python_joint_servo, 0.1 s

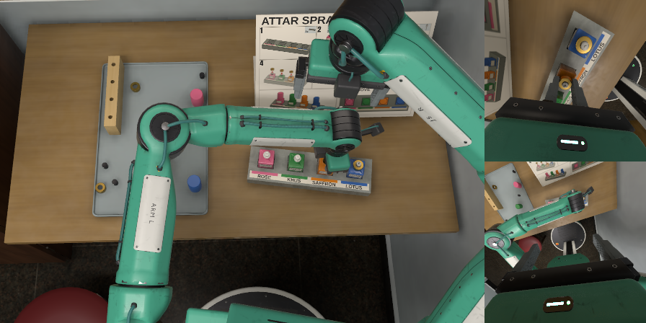R joints 143 15 -98 69 -42 112 -120, 490 -47 561, 0 1 -100, 0 -100 -1, 110. L joints 100 3 -103 87 100 -78 5, 545 -102 85, 1 0 -100, -97 -22 -1, 25. Torso joints 523. Base. Camera 101 60 1344, 32 3 -95, 11 -99 0
right.servo_j([2.503, 0.259, -1.718, 1.207, -0.739, 1.957, -2.088])
right.gripper.move(0.110)
left.servo_j([1.739, 0.060, -1.794, 1.519, 1.740, -1.367, 0.079])
left.gripper.move(0.025)
torso.move(0.523)
base.move(0.000, 0.000, 0.000)

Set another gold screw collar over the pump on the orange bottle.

right.servo_j([2.502, 0.261, -1.718, 1.211, -0.739, 1.954, -2.087])
left.servo_j([1.708, 0.063, -1.769, 1.517, 1.708, -1.393, -0.440])
left.gripper.move(0.014)
torso.move(0.524)
